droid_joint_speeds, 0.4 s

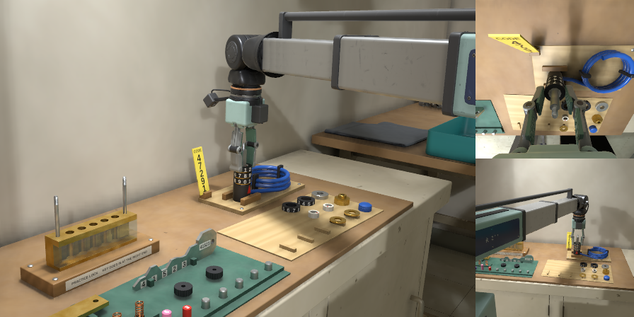R joints 23 88 194 192 0 -88 -25, 829 -327 93, 0 0 -100, 4 -100 0, 37. Torso joints 600. Base. Camera 159 579 412, 58 -77 -27, -79 -61 4

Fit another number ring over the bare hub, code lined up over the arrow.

[0.00, 0.00, 0.000, 0.000, 0.00, 0.00, 0.00, 0.46, 0.000, 0.000, 0.000, 0.000]
